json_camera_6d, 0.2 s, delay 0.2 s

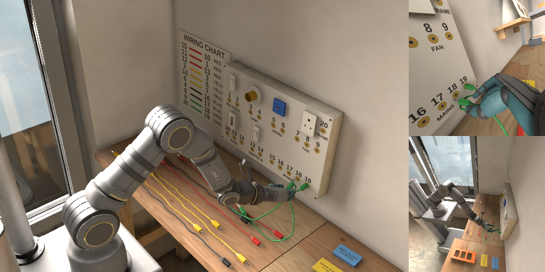R 243 156 1305, 47 -7 88, 85 30 -43, 10, tips 13 23 105, 13 55 105, 6 37 63. Base. Camera 993, 0 -82 -57
{"arm": {"position": [0.243, 0.156, 1.305], "rotation": [0.235, -0.952, -0.196, 0.852, 0.299, -0.431], "gripper": 0.010, "thumb": [0.013, 0.023, 0.105], "index": [0.013, 0.055, 0.105], "middle": [0.006, 0.037, 0.063]}, "base": [0.000, 0.000, 0.000]}

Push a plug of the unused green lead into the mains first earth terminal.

{"arm": {"position": [0.251, 0.156, 1.321], "rotation": [0.234, -0.952, -0.197, 0.851, 0.298, -0.432], "gripper": 0.011, "thumb": [0.013, 0.023, 0.105], "index": [0.013, 0.055, 0.105], "middle": [0.005, 0.037, 0.062]}, "base": [0.000, 0.000, 0.000]}
